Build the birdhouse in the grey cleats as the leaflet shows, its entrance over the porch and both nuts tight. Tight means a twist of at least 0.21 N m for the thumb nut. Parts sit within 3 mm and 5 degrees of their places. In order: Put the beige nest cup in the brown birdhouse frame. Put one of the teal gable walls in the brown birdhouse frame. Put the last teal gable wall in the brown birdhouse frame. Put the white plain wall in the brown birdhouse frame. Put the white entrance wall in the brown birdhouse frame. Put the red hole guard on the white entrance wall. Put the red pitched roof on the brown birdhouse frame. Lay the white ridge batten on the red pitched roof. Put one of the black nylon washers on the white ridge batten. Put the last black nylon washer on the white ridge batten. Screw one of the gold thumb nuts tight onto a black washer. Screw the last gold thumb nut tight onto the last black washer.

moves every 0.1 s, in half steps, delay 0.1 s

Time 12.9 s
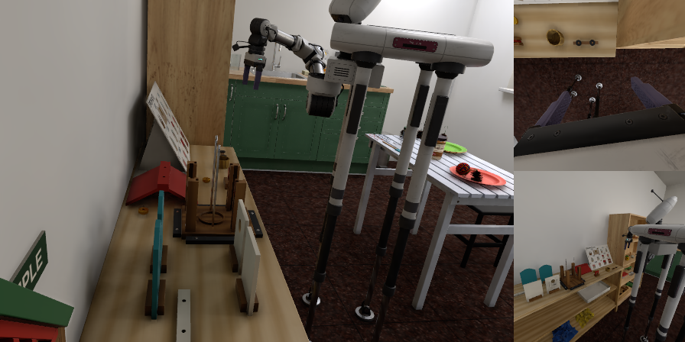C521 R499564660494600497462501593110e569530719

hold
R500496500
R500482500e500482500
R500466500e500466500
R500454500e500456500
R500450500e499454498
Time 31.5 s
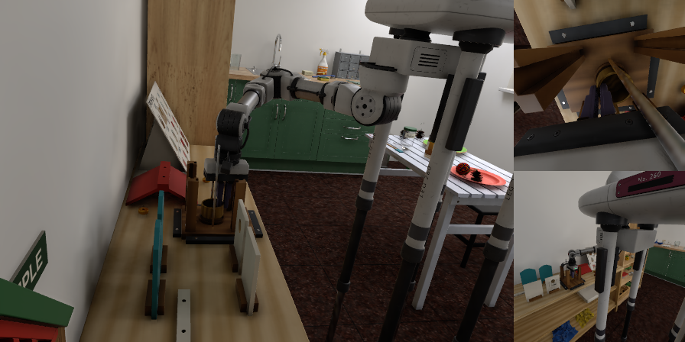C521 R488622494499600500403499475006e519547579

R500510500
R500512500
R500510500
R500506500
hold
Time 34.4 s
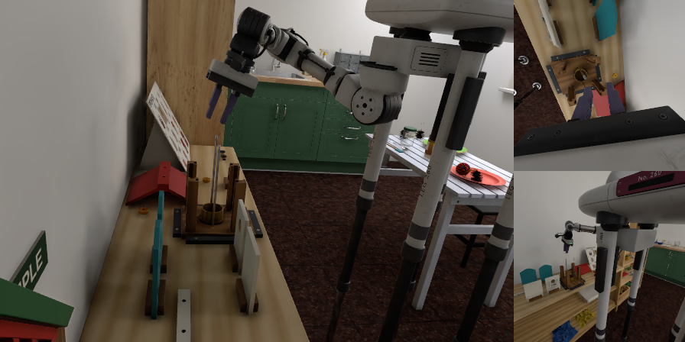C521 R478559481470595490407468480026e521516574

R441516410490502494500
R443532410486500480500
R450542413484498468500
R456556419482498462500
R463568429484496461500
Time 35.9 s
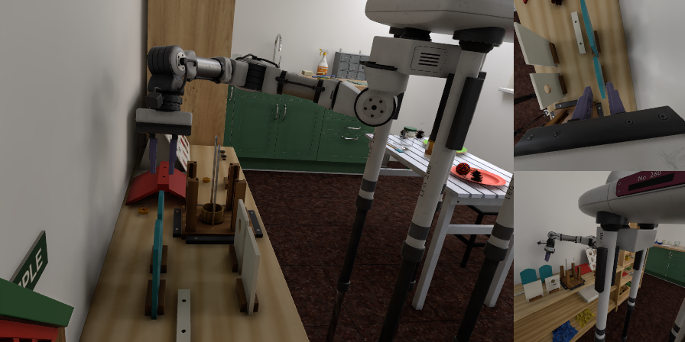C521 R457583446505595469402500483026e499538542

R499536503
R501542502
R500536500
R500534500
R500532500
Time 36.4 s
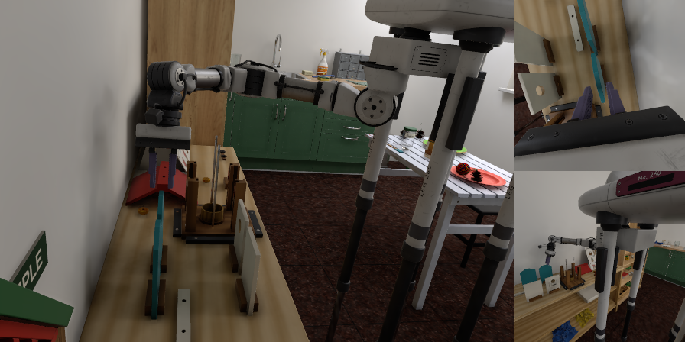C521 R457592446505595469402500483026e499542543

R500532500
R500530500
R500520500
hold
hold
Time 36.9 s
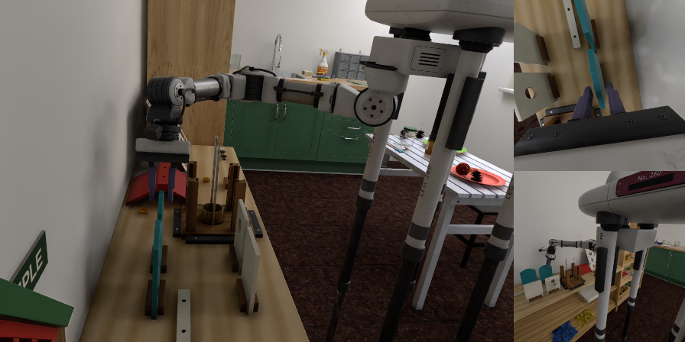C521 R457599446505595470402500483026e499546543

hold
R500500500500500500474
hold
hold
hold
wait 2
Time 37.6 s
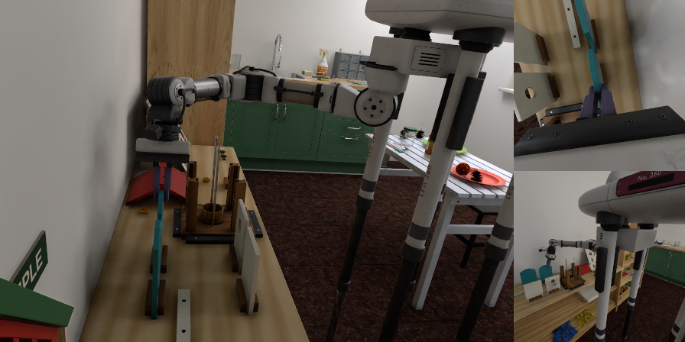C521 R457599446505595470402500483008e499546543

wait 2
R500476500
R500448500500502500500
R500426500503506501500
R499416503505512504500
R499408505509524516500e505438501
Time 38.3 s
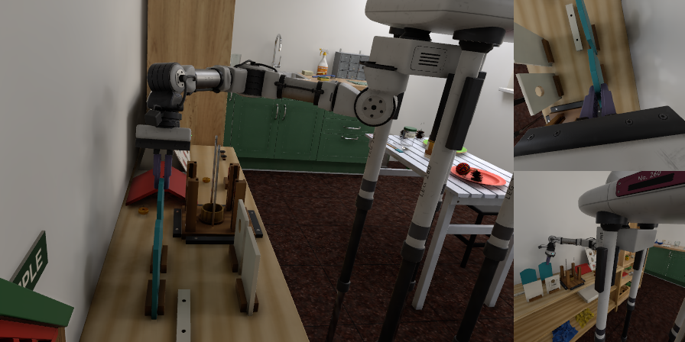C521 R457589446504595470401500485008e499540543

R500404507511538524500e513424506
R503406510510546525500e519412505
R507414512504548523500e524418509
R512420514496550516500e524434514
R519428517489554509500
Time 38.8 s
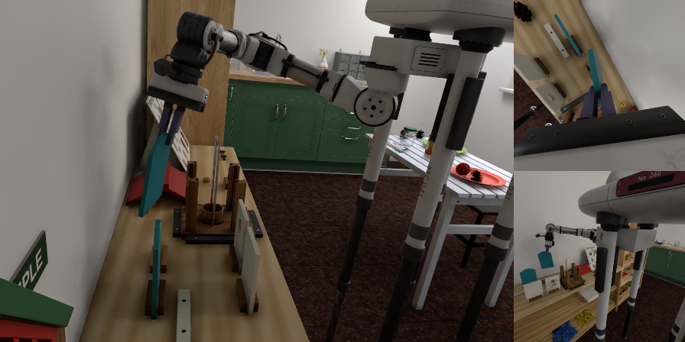C521 R457564448477595481404481519008e503520544

R525436520485554502500e515474519
R533442520483554494500e509496520
R540454525484554488500e511490519
R547462533489554485500e515480519
R560470539496554486500e509492516
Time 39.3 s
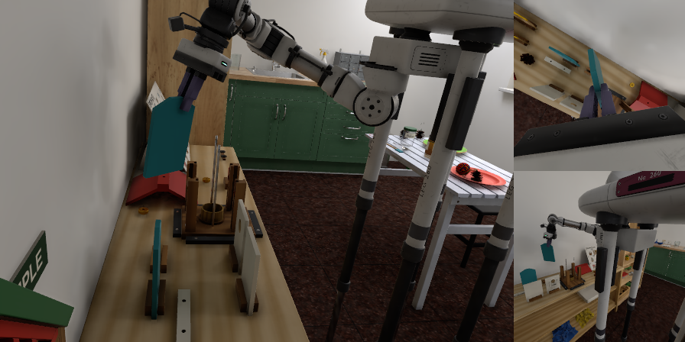C521 R465547454468593483426486566008e507512550

R566482547502554487500e511492515
R571498551509552495500
R575512554516550500500
R564532546516542504500
R543550535513530506500
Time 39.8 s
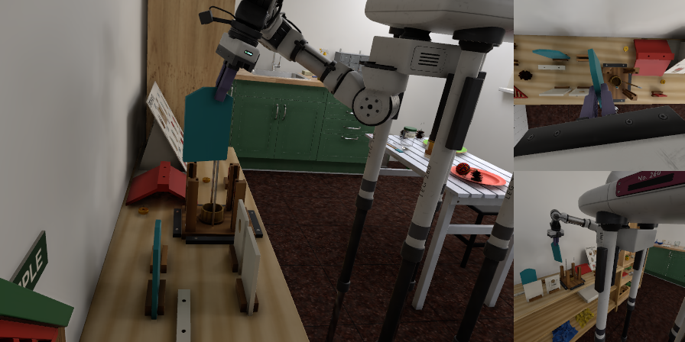C521 R483544467469595502466487593008e513506554

R523552519509520504500
R508542507504512502500
R503534501
R501530502
R500520500500500500500
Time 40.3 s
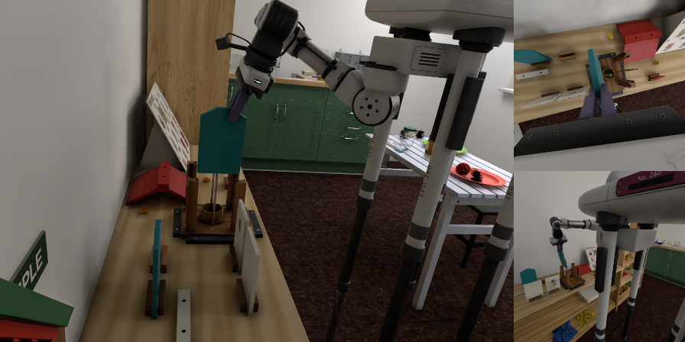C521 R490555471466593514483479596008e514504554

R500510500
hold
R500500500
R500500500
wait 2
R500504500
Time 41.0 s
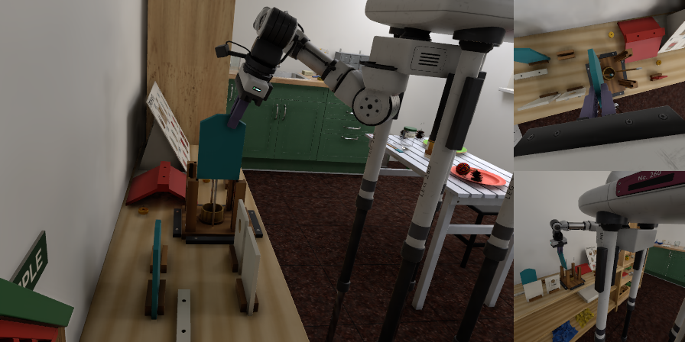C521 R489558471466593514483479596008e513505554

R497510499
R497510499
R499510498
R500512496
R499512494
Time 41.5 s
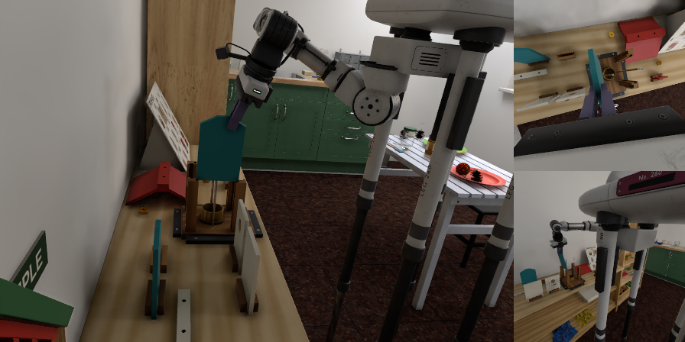C521 R490559471466593514484479596008e513505554

R497512506489500497500
R495512524476498495500
R493514536468498493500
R493518536471500494500
R494522522482500497500e516548551
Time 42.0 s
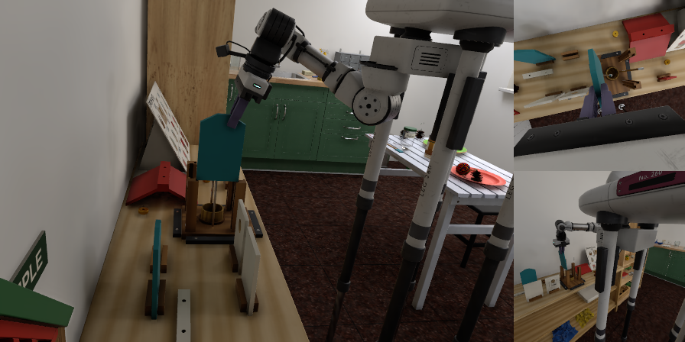C521 R489559476467594500483494598008e518513568

R497522506494500497500
hold
hold
R500508500
R499496498501500497500
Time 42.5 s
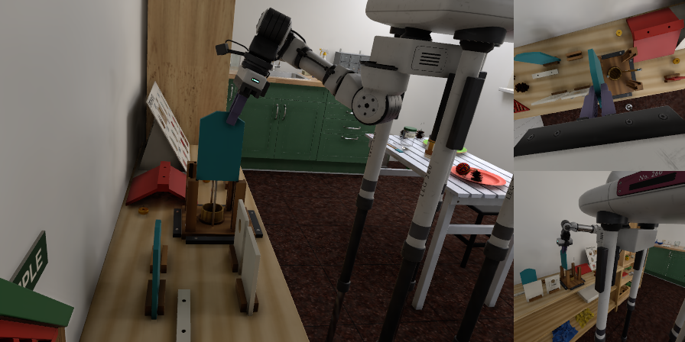C521 R488559478467594496483499599008e518515570

R500492493505500497500
R504494486512500500500
R504498479518500503500
R504500475521500504500
R503502477519500505500
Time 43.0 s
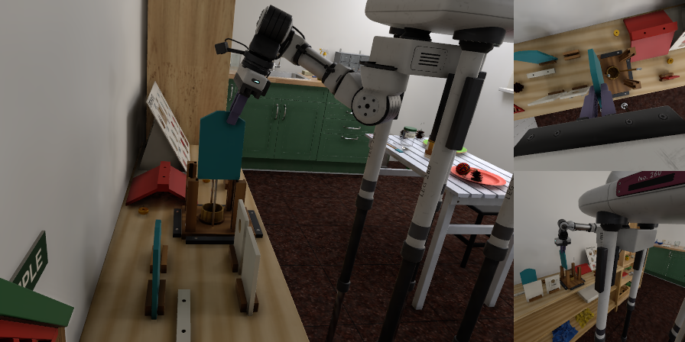C521 R489558475468595503483491598008e516510563

R503502485514500504500
R502500492508500502500
R501500495
R501500497502500499500
hold
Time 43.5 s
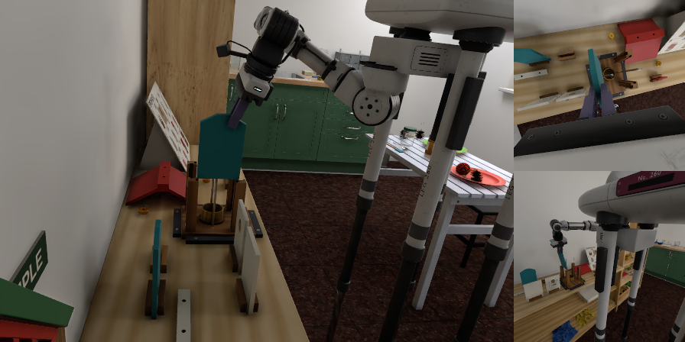C521 R490558471465593514483479596008e513504554

R500500500
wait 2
R500506500
R500510500
R500512500
R500510500
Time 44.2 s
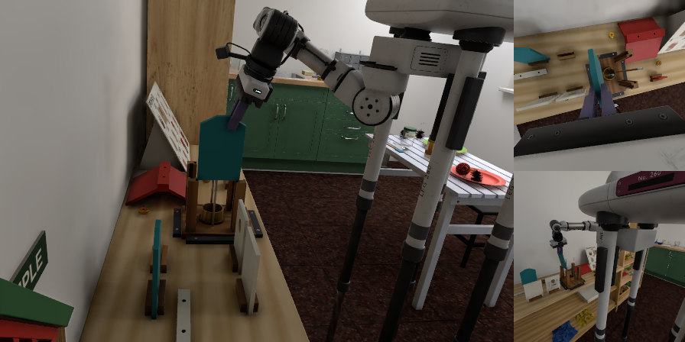C521 R490559471466593515483479596008e513505553

R500512496
R499512494
R496512509488500495500
R492510526475500493500
R492514537470500492500
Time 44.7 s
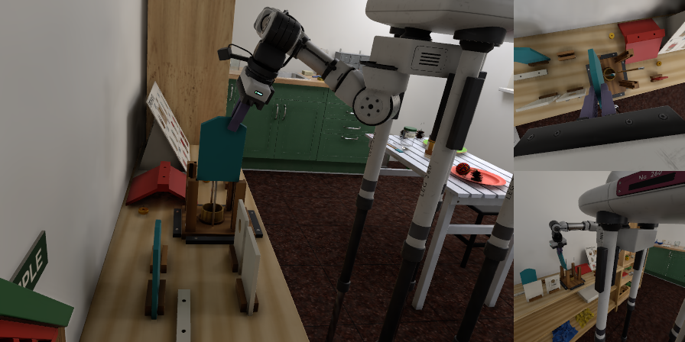C521 R490560471465593513484480597008e513505554

R491518536470500492500
R494520522483500494500
hold
hold
R497508499
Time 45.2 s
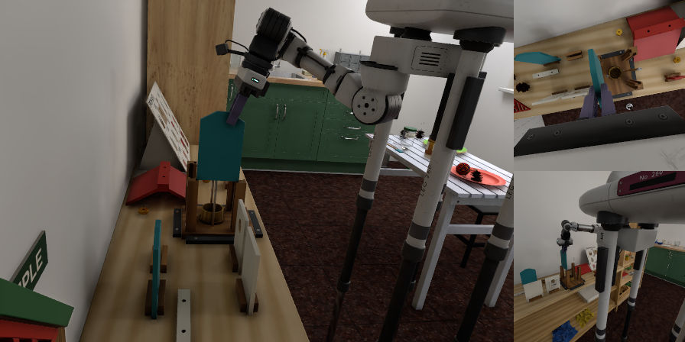C521 R489559478468595495483499599008e519514570

R497496499
R499492494505500497500
R504494486513500502500
R506498478519500505500
R504500475521500504500e477470440
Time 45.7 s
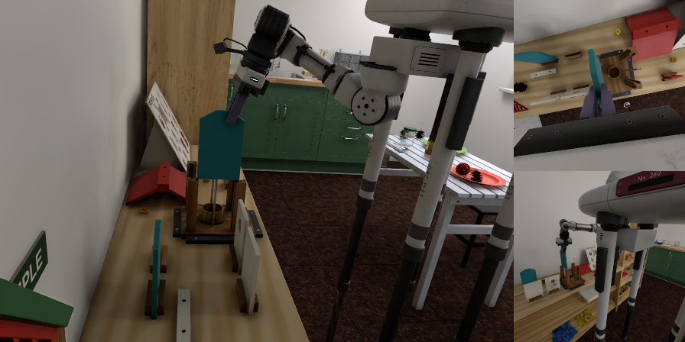C521 R489558477468595500483495598008e518511567

R503500477518500503500e476484447
R503502485514500504500e479498459
R501502490508500502500e482508473
Re485514486
R499500498
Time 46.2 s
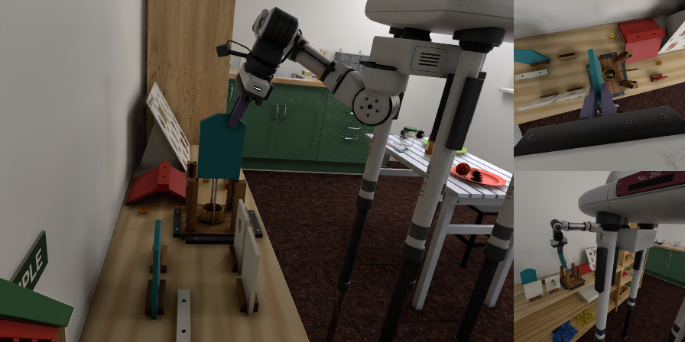C521 R490558471466593514484480597008e512507554

hold
hold
hold
hold
R503504501e496506498
R504510500e495508496
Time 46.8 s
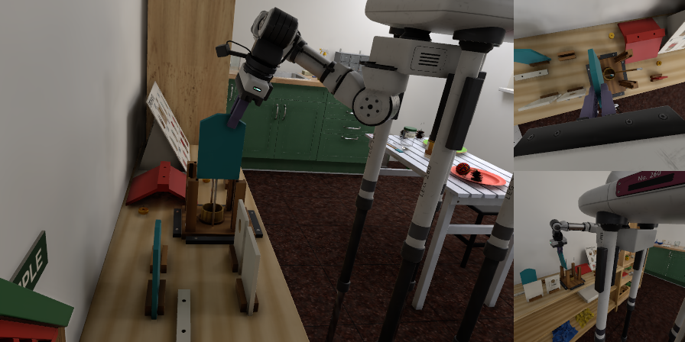C521 R489558471466593514484479596008e511508554

R503512498e496506498
R502510499
R501510495
hold
R498510508488500495500
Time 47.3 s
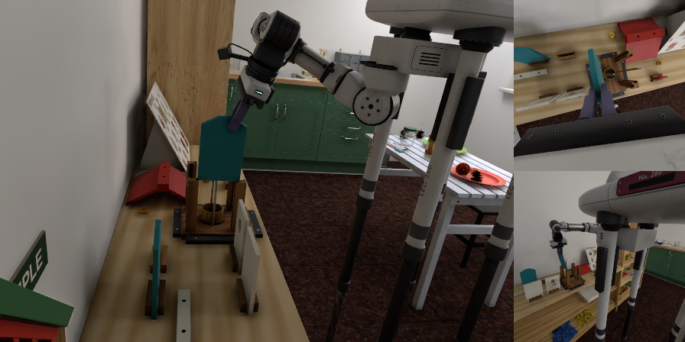C521 R490560471465592515484478596008e510509553

R495510524475500493500
R492514535471500494500
R492518535471500494500
R493520520
R497520506494502497500
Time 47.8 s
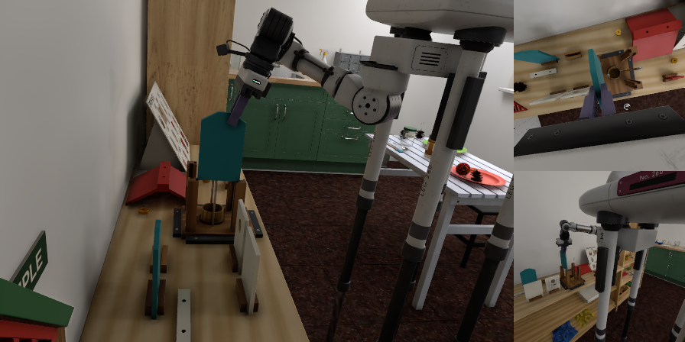C521 R489559478468595496483498598008e515517568

R497522499
hold
R496518498
R496506498
R496494498501500497500
R498492492505500497500
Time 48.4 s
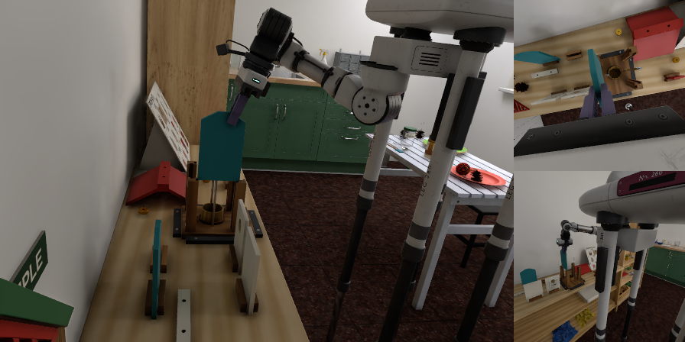C521 R489559478468595496483498599008e516518569

R501492486510500501500
R504498479516500504500
R505502476522500506500
R503502477521500504500
R503500485515500503500
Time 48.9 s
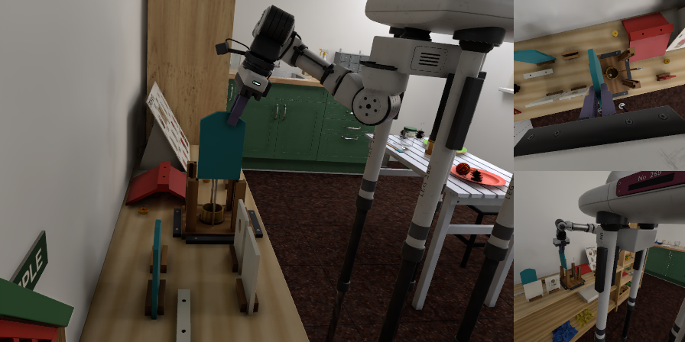C521 R489558473467594508483486598008e513511559

R502500492
R500500496503500501500
hold
hold
R502500499
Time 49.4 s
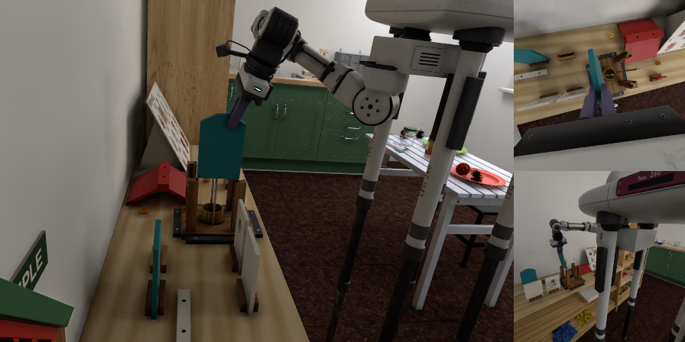C521 R490558471466593515484479596008e511508553

hold
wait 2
R499506498
R497512499
R497512499
R500510500
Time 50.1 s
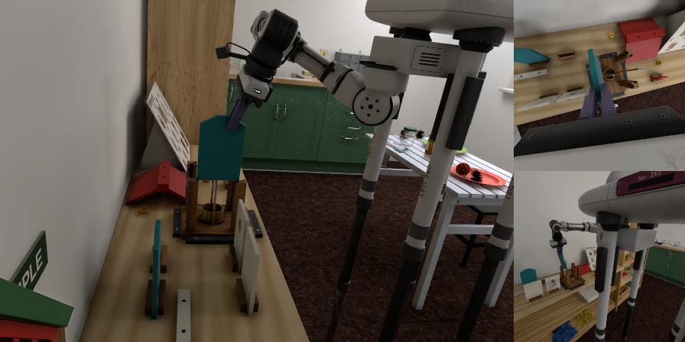C521 R489559471466593515484479596008e511508553

R500510496
R499510494498500497500
R496510509487500494500
R494510526475498493500
R492506537471500494500
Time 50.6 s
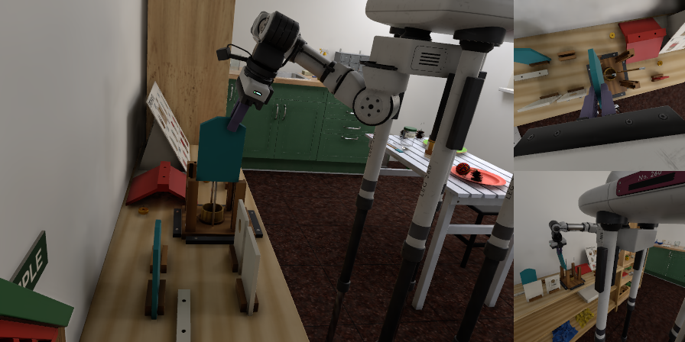C521 R489561472466594510483484597008e512512559

R495502535474500494500
R499502522485500497500
hold
hold
R502524499e493518500
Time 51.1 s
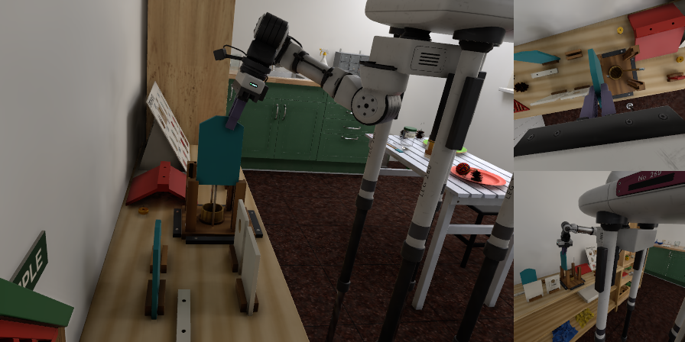C521 R488562478469595495483500599008e517519570

R500550500
R500568500
R500572500
R502574499
R503574501499500498500
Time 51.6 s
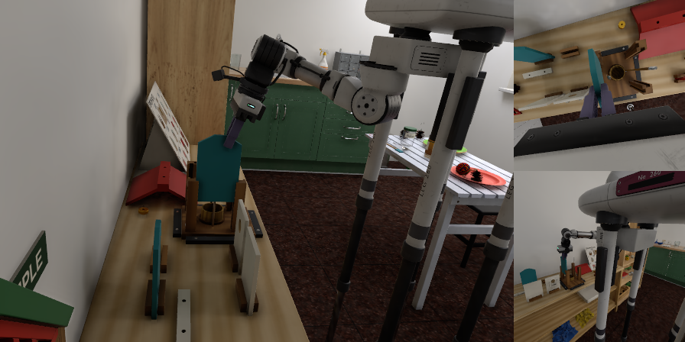C521 R488575478469595495483499599008e515526571

R503570501
R501564502
R501546502
R502530499
R502514499
